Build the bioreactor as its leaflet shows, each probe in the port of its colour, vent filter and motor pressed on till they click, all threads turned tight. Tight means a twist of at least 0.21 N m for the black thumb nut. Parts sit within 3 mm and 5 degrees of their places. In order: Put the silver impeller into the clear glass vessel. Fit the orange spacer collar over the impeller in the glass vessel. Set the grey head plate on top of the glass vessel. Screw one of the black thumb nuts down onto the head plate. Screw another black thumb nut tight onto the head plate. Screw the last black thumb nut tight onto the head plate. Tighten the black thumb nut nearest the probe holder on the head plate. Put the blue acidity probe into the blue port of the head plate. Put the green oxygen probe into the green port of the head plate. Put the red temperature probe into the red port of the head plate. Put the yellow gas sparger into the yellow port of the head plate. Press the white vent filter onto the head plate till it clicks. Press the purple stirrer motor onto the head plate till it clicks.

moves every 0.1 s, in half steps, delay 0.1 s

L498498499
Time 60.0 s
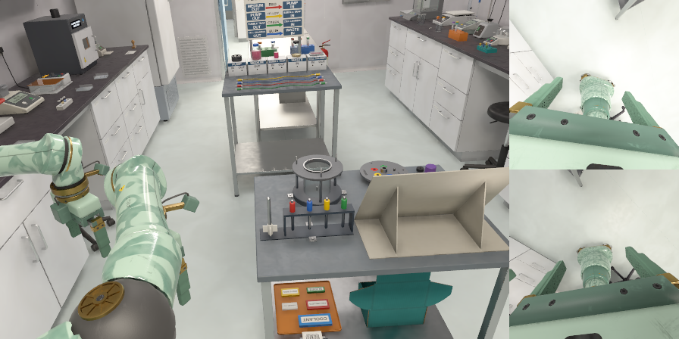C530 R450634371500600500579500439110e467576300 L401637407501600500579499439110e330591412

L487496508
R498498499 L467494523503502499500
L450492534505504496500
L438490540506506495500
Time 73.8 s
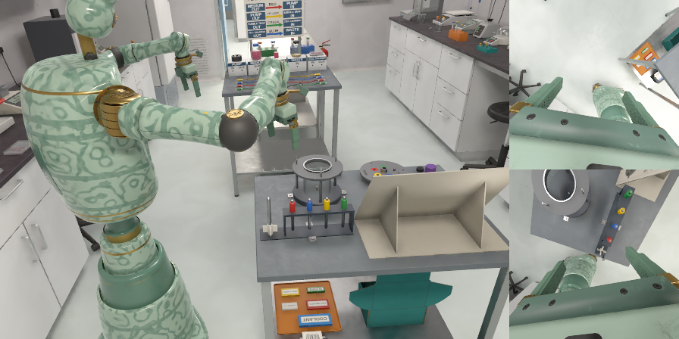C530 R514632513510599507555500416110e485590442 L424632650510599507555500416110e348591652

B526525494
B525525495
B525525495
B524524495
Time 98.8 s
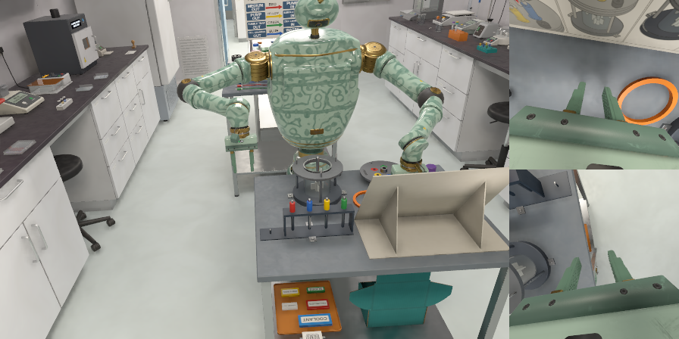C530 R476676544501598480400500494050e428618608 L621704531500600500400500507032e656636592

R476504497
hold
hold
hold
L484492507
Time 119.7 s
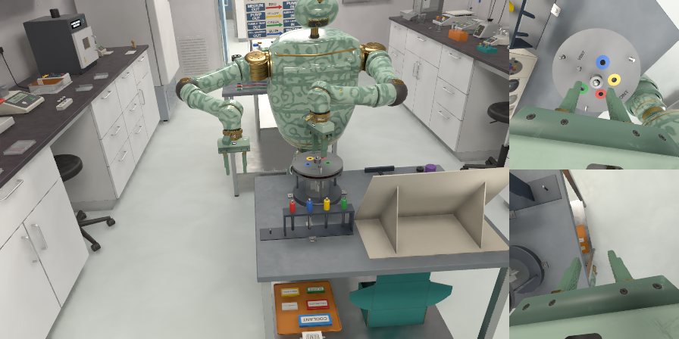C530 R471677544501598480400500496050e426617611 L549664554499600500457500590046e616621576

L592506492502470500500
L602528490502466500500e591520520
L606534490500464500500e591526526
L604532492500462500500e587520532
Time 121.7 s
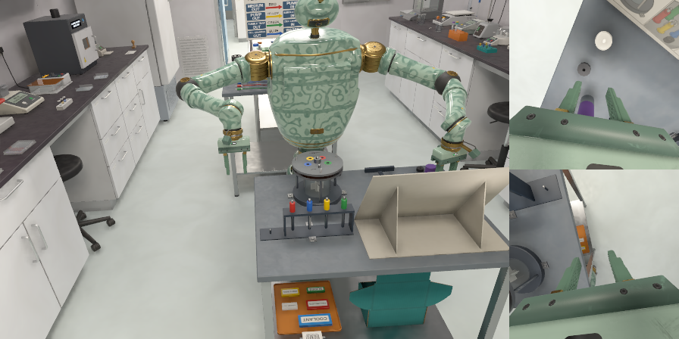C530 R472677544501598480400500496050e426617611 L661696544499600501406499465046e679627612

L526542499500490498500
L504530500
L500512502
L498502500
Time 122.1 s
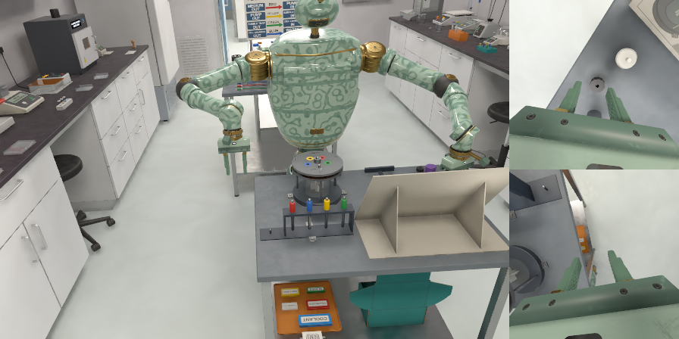C530 R471677544501598480400500496050e426617611 L667703544500600501409500459046e678631612

hold
hold
hold
L498500500
L496502496498500500500
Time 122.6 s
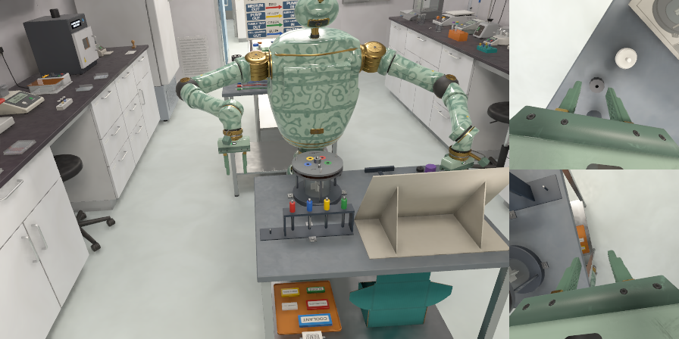C530 R472677544501598480400500496050e426617611 L666703544500600501409500459046e678631612

L496506494
L496508496
L498508498
L500508500
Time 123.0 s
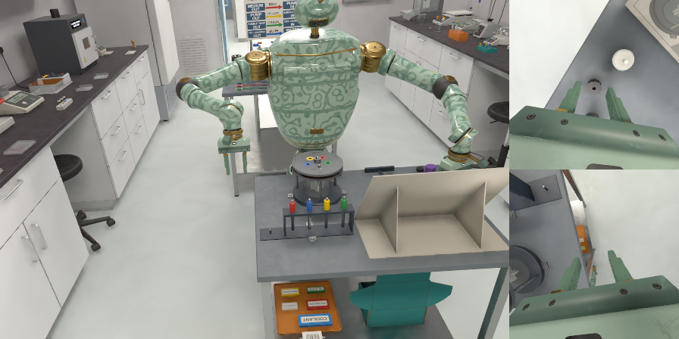C530 R471677544501598480400500496050e426617611 L665705542500600500409500459046e677632611

L500510500
L500510500
L500510500
L500510502
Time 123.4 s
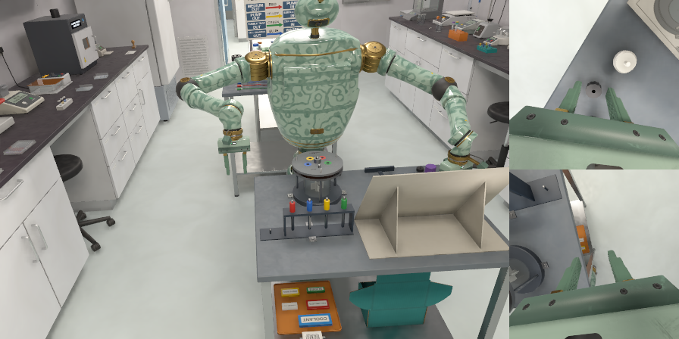C530 R472677544501598480400500496050e426617611 L666707542500600500409500459046e676633611

L500506502
L500502500
hold
hold
L500498502500500500460
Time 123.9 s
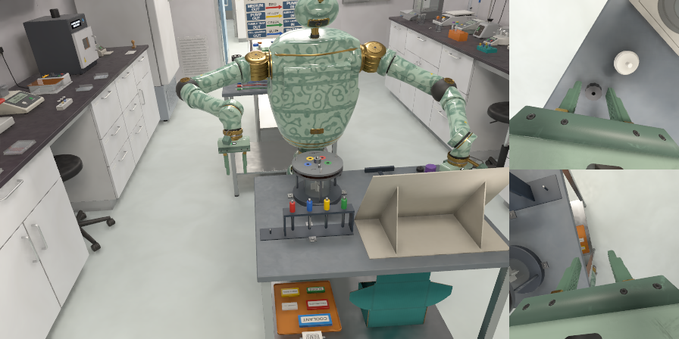C530 R471677544501598480400500496050e426617611 L666709542500600500409500459046e676634611

L500498502500500500460
L500498500500500500460
hold
hold
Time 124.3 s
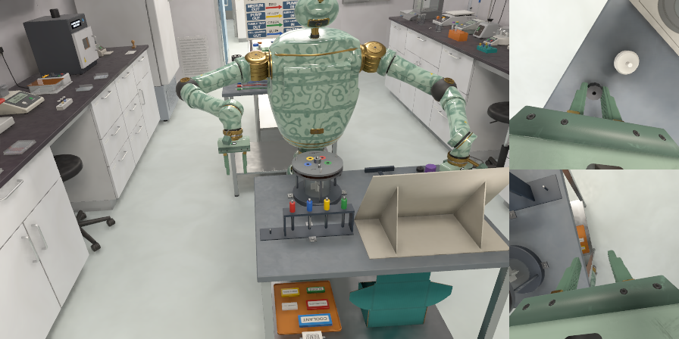C530 R471677544501598480400500496050e426617611 L666708542500600500409500459025e676633611

hold
L494478502
L482456499
L452452496
L420460495
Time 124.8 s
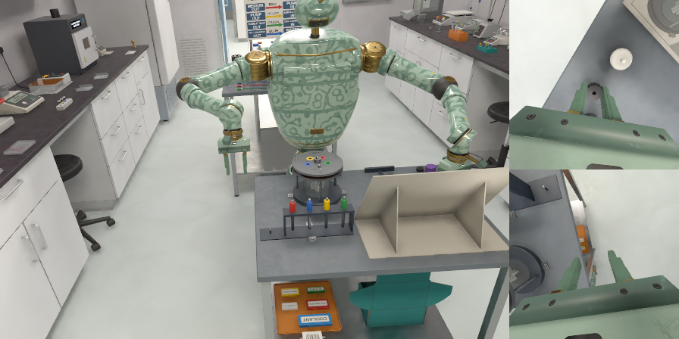C530 R472677544501598480400500496050e426617611 L664704542500600500409500459025e677632611

L406464494500500500500
L402464494
L402464494
L402464494
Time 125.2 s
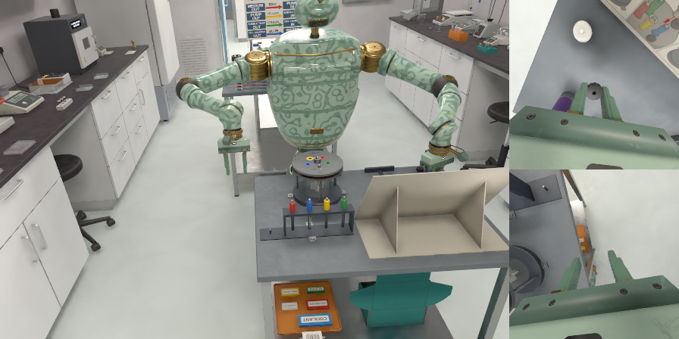C530 R471677544501598480400500496050e426617611 L645695541500600500409500459025e674630606

L404464494
L402464494
L402464494
L404462494
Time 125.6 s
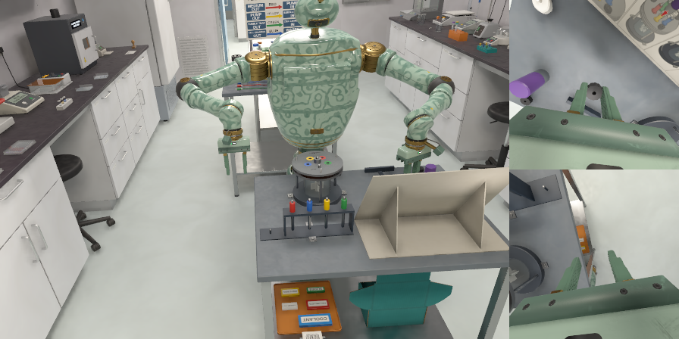C530 R472677544501598480400500496050e426617611 L623688540500600500409500459025e666628597

L404464494
L404464494
L404464496
L402464496498498502500
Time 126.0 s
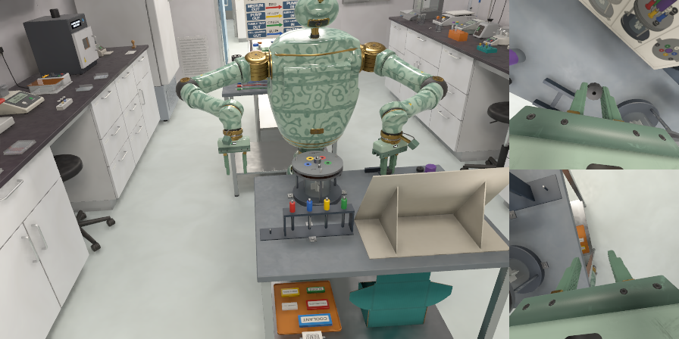C530 R471677544501598480400500496050e426617611 L602680538500600501409500459025e654624587

L404464494
L404464494
L404462494
L404464496
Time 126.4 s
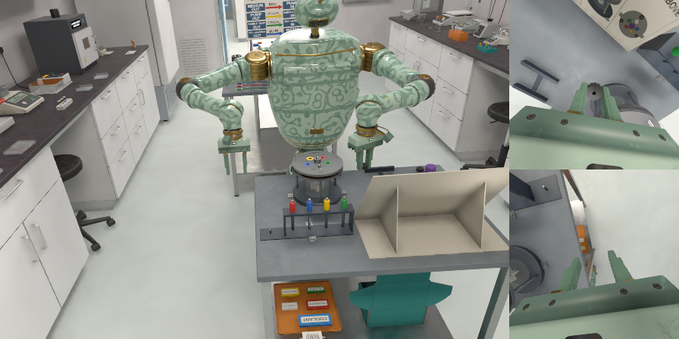C530 R471677544501598480400500496050e426617611 L580672537500600500409500458025e639619579

L404464496
L404464496
L408466496
L418474497
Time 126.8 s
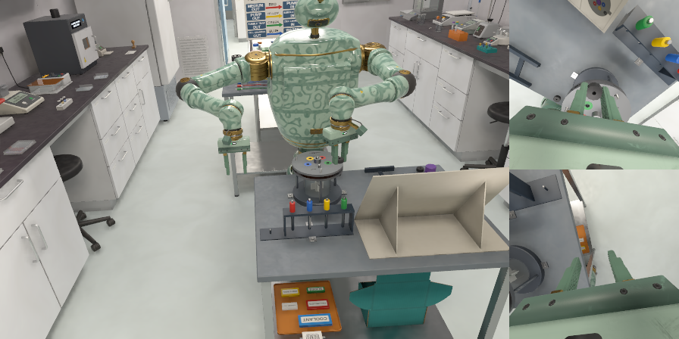C530 R471677544501598480400500496050e426617611 L559664536500600500409500458025e619612575

L446498498
L476522499
L494532500
L500528500
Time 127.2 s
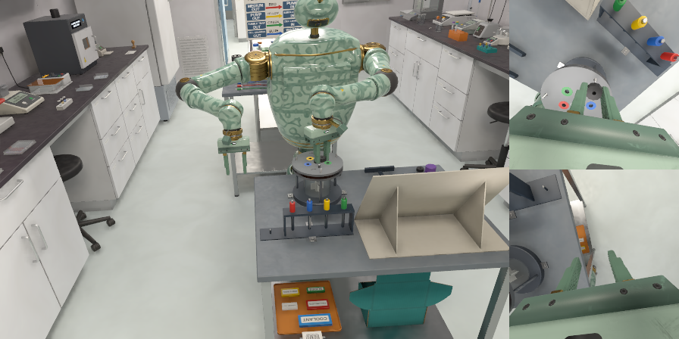C530 R471677544501598480400500496050e426617611 L546664535500600500409500458025e606612575

L500514502
hold
hold
L502500500
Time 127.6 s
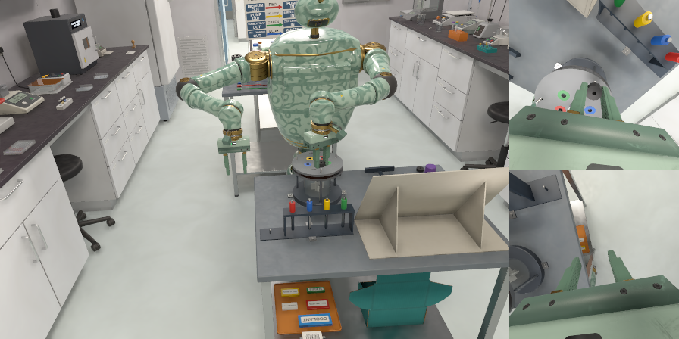C530 R471677544501598480400500496050e426617611 L546667535500600500409500458025e606614576

hold
hold
L500498502
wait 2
L500502500
L500506500502500500500
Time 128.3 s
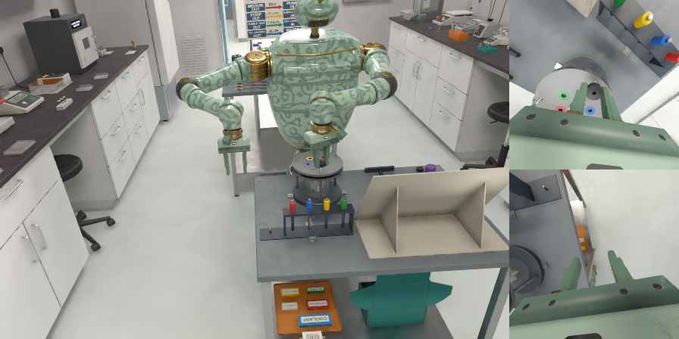C530 R471677544501598480400500496050e426617611 L546668535500600500409500458025e606614576

L500508500
L500506500
L500506502
L500506502
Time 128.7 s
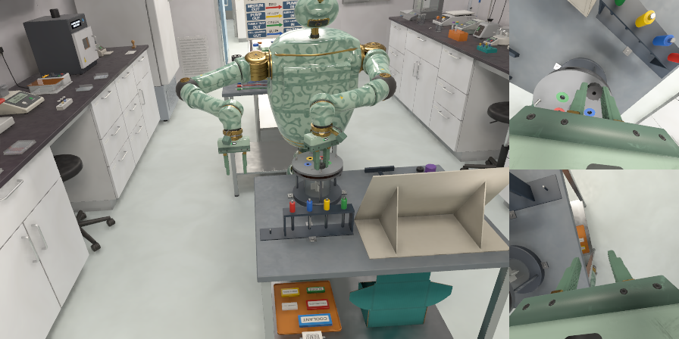C530 R471677544501598480400500496050e426617611 L546669535499600501409500458025e605615576

L500506500
hold
L500502502
L500502502
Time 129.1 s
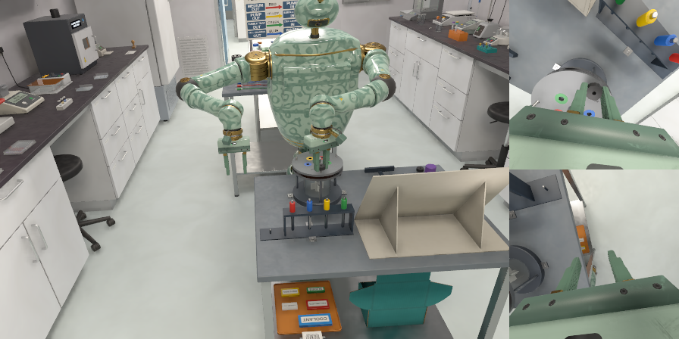C530 R471677544501598480400500496050e426617611 L546670535499600501409500458025e605616576

L500504502
L500506502
L500506502
L500504502
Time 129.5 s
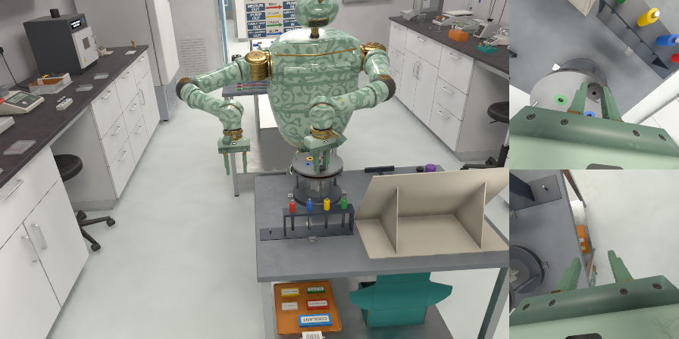C530 R471677544501598480400500496050e426617611 L546672535500600501409500458025e605616576

L500504502
L500504502
L500504502
hold
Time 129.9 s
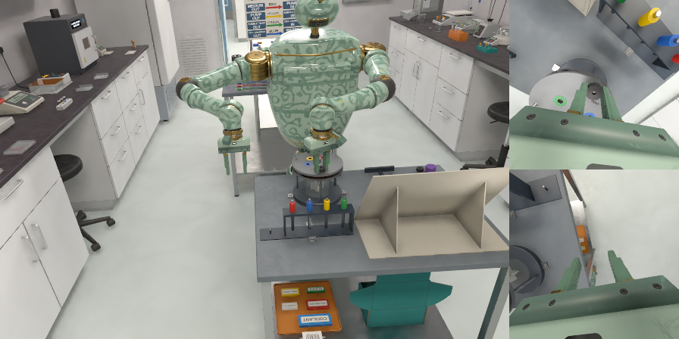C530 R471677544501598480400500496050e426617611 L546672535500600501409500458025e605617576

hold
L500504502500546502500
L500504504500592502500
L500504504500608500500
L500504504502610500500
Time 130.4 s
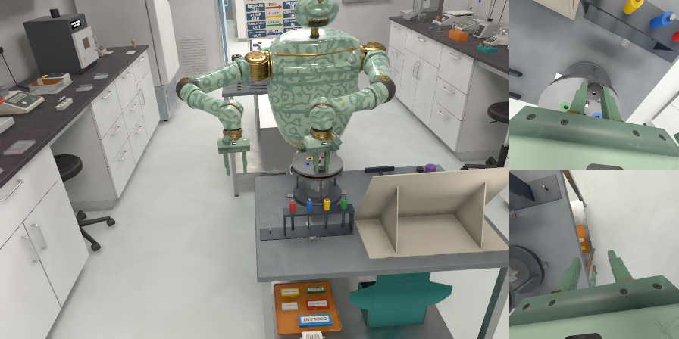C530 R471677544501598480400500496050e426617611 L546672535499600501400499491025e605618576

L500504504502610502500
L500504504502608502500
L500504504502608500500
L500504504502610500500
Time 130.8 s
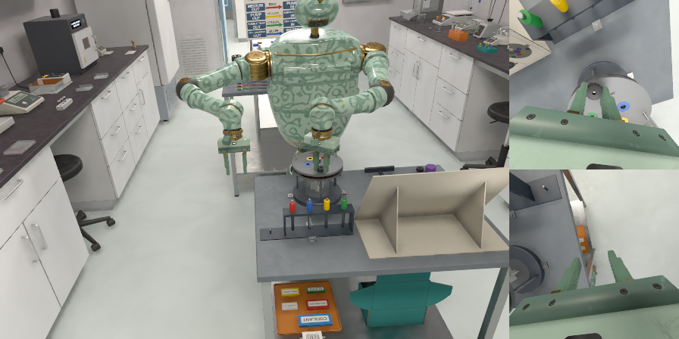C530 R471677544501598480400500496050e426617611 L546672534499600500426499567025e604622577

L500506504502610500500
L500506504504610500500
L500506504504610500500
L500506504502610500500
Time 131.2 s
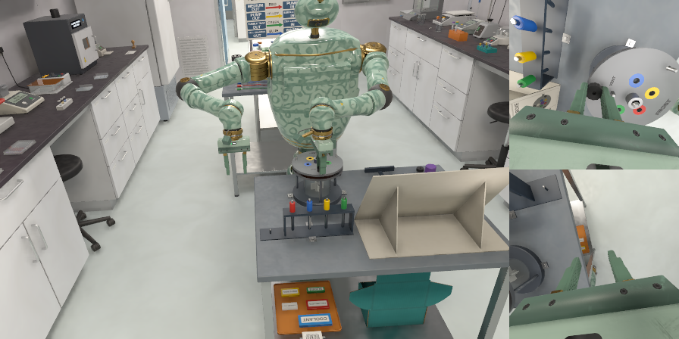C530 R471677544501598480400500496050e426617611 L546672534500600500500500600025e603625578

L500506504504610500500
L500506504504610500500
L500506506504610500500
L500506506504610500500
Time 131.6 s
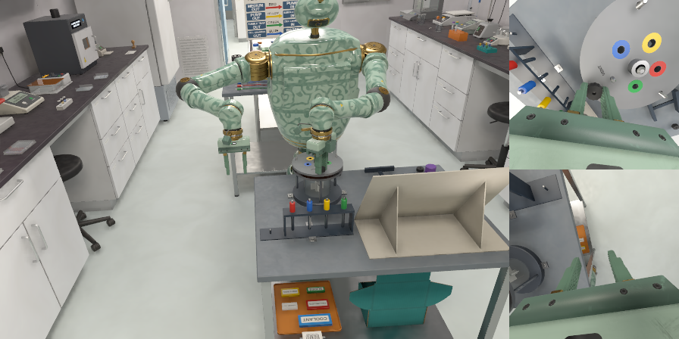C530 R471677544501598480400500496050e426617611 L546672534500600500574500568025e602628579

L500506506504610500500
L498506506504608500500
L498506506504608500500
L498506506504610500500
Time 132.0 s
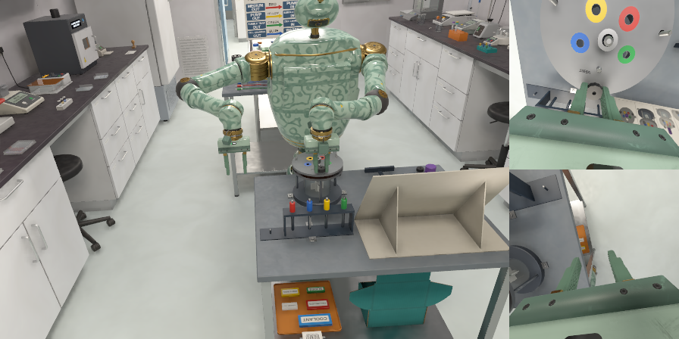C530 R472677544501598480400500496050e426617611 L546672534500600500600500492025e601630580

L498506506504610500500
L498506506502610500500
L498506508502610500500
L498506508504602500500
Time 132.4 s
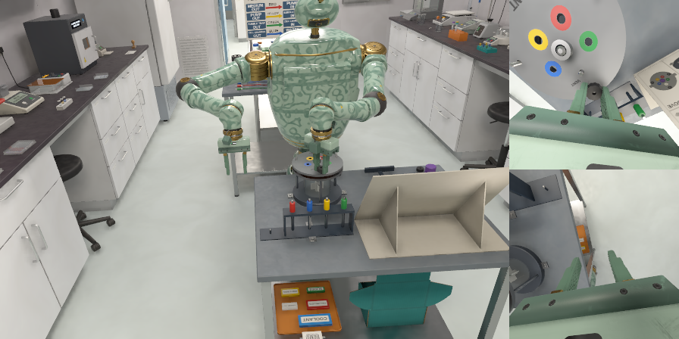C530 R472677544501598480400500496050e426617611 L546672534500600499561500421025e599632580

L498506508504564500500
L498506506502524500500
hold
hold
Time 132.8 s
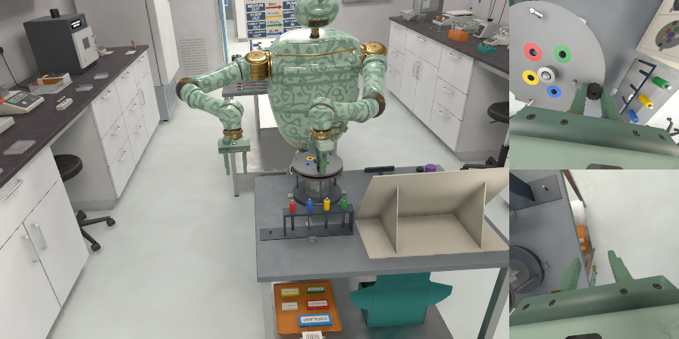C530 R472677544501598480400500496050e426617611 L546672534500600499516499401025e599634581

L500498502500500500500
hold
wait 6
L500498502500500500513
hold
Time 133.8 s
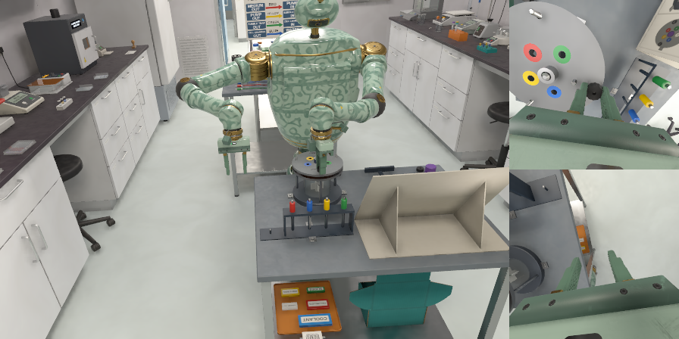C530 R471677544501598480400500496050e426617611 L546672534500600499516500401025e599634581

hold
L500502502502470500500
L500504504502424500500
L500502504500398498500
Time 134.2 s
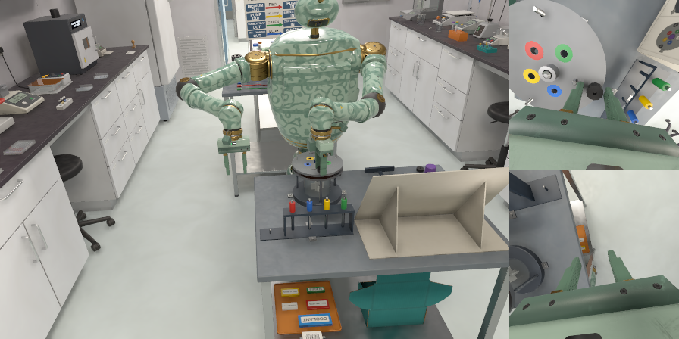C530 R471677544501598480400500496050e426617611 L546672534499600500525500403038e599633581

L502500502498392498500
L502498500498390498500
L500496500500390500500
L500496502500390500500
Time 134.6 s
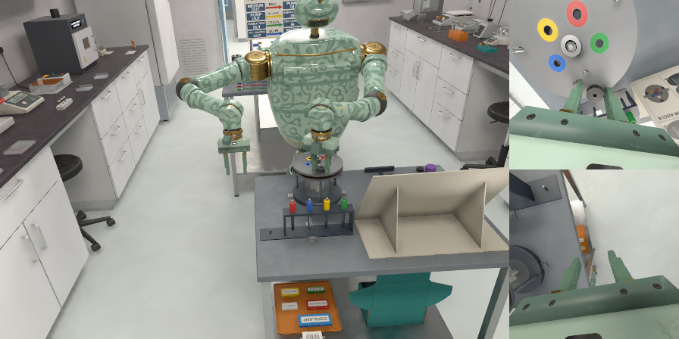C530 R471677544501598480400500496050e426617611 L546673535500600500587500451038e600631580

L502498502498390498500
L500498500498390498500
L500498500500390500500
L502498500500390500500
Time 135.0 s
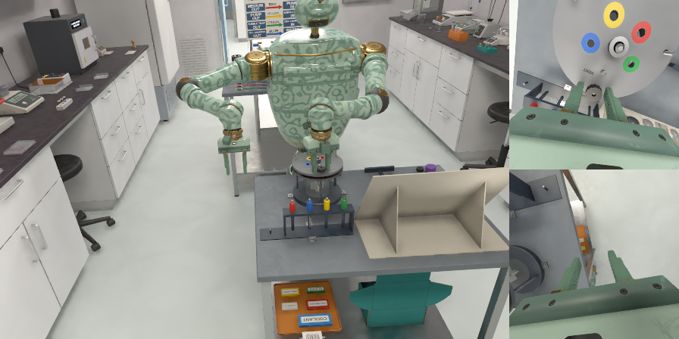C530 R471677544501598480400500496050e426617611 L546672535500600501594500533038e601629579

L502498500500390498500
L500498502500390498500
L500498502498390500500
L500498500498390500500
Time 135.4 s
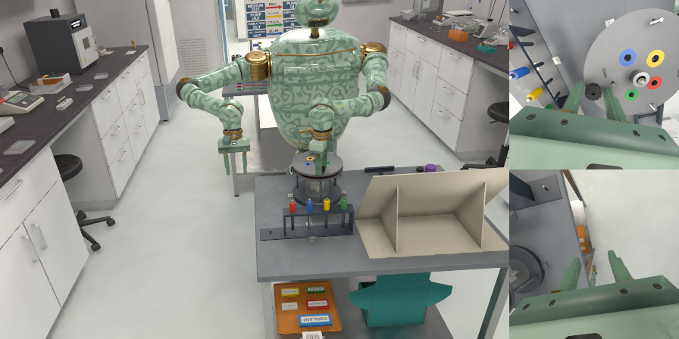C530 R471677544501598480400500496050e426617611 L546672535500600502538498593038e602626578

L500500500500390500500
L500498500500390500500
L500498500500390500500
L500498502500390500500
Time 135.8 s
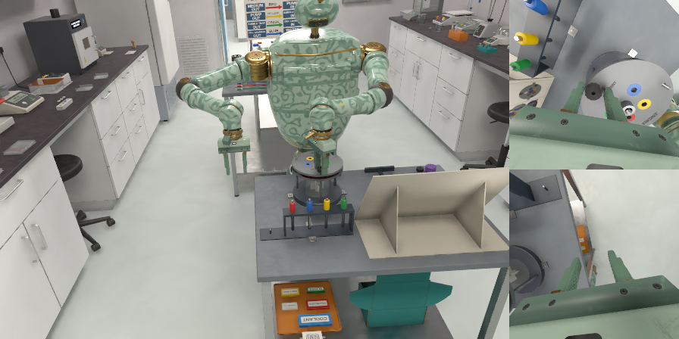C530 R471677544501598480400500496050e426617611 L546672535499600501456499590038e604623577

L502498500500390498500
L502498500500390498500
L500498500498390500500
L500498502498390500500
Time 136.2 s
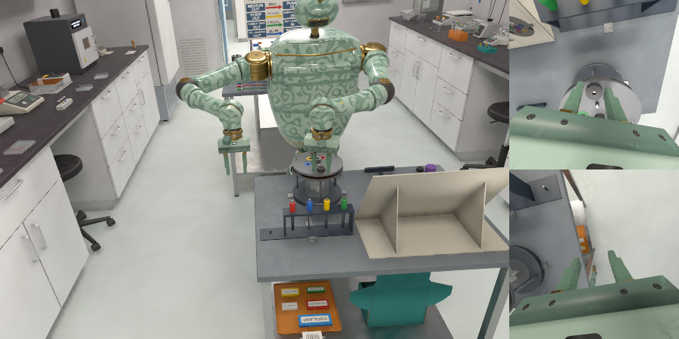C530 R471677544501598480400500496050e426617611 L546672535500600501403499526038e604619576

L500498502500390500500
L500500500500390500500
L500498500498390500500e502474498
L500498500498420500500
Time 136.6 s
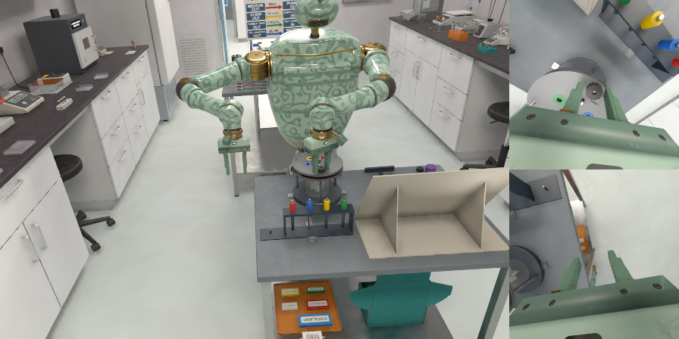C530 R471677544501598480400500496050e426617611 L546672535500600501417500445038e605615576

L502498500500466500500
hold
hold
L500498502500500500462
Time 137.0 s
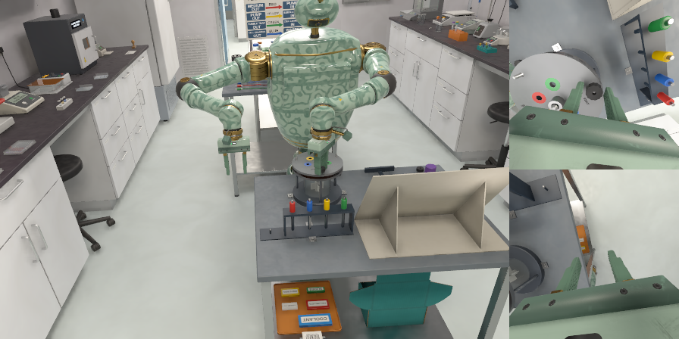C530 R471677544501598480400500496050e426617611 L546672535500600501442500419038e605613576

hold
hold
hold
L500498500500512502500
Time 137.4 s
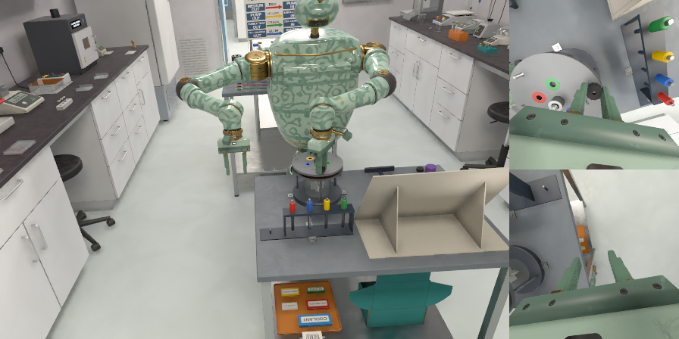C530 R471677544501598480400500496050e426617611 L546672535500600501442501419025e605613576

L500500502500552502500
L500500502500590500500
L500500502500604500500
L500500502502608500500
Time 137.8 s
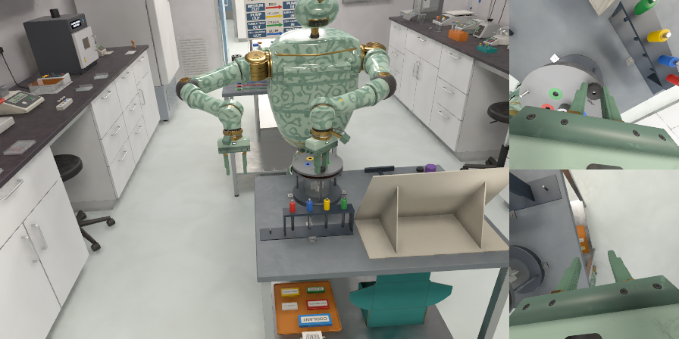C530 R471677544501598480400500496050e426617611 L546672535500600501416500445025e605615576

L500500502502608500500
L500500502502608502500
L500500504502608500500
L500500504502608500500
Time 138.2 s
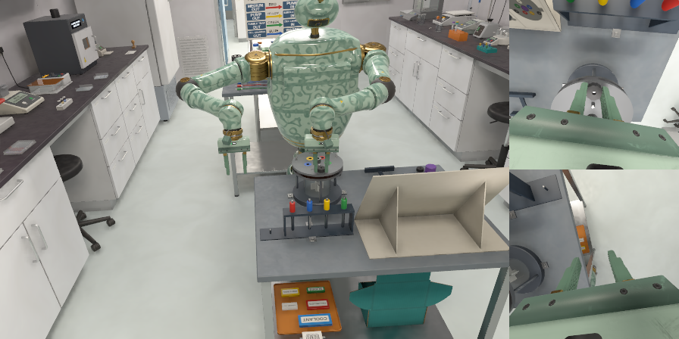C530 R471677544501598480400500496050e426617611 L546672534499600501403499525025e605619576

L500500504502610500500
L500500504502610500500
L500500504502608500500
L500500504502608500500
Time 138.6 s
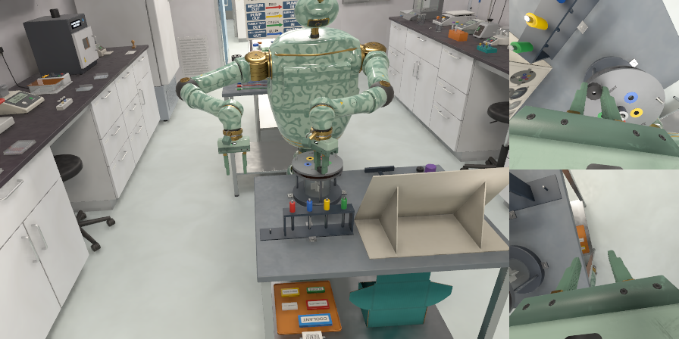C530 R471677544501598480400500496050e426617611 L546672534500600500453499588025e604622577

L500500504502608500500
L500500504504608500500
L500500504504610500500
L500502504502610500500
